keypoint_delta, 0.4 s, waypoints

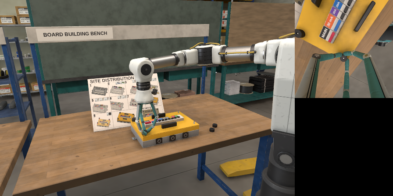R -22 424 821, 1 100 0, 37 0 -93, 15, tips 0 -12 197, 10 -2 197, -7 18 198. Base. Camera 497, -1 30 95, 100 3 0

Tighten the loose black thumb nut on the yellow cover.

R497499497499501510500501490t502519493i467508488m514459486 B500500500
